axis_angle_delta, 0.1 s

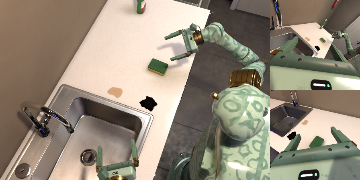R 400 -393 1094, 81 43 -40, 53 -83 18, 103. L 431 171 1210, 43 -87 -23, -84 -48 26, 110. Camera 270 412 2131, 17 -45 -88, -93 -36 0

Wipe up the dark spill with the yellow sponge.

right position: 0.7 0.2 -2.0; rotation: 0.01 0.69 -0.73 9.6
